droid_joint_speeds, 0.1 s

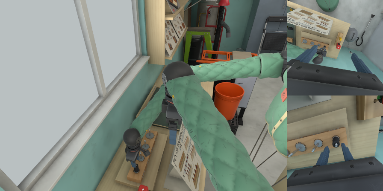R joints 80 2 -101 68 -95 76 -109, 838 214 157, 0 0 -100, 6 100 0, 40. L joints 105 64 -83 121 106 -104 60, 619 318 584, 0 0 -100, 0 100 0, 110. Torso joints 862. Base. Camera 581 770 1058, 25 -77 -59, -96 -26 -6

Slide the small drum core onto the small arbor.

[0.07, 0.36, 0.00, 0.41, -0.02, 0.00, 0.05, 0.51, 0.00, -0.01, 0.00, 0.00, 0.00, 0.00, 0.00, 0.00, 0.000, 0.000, 0.000, 0.00]
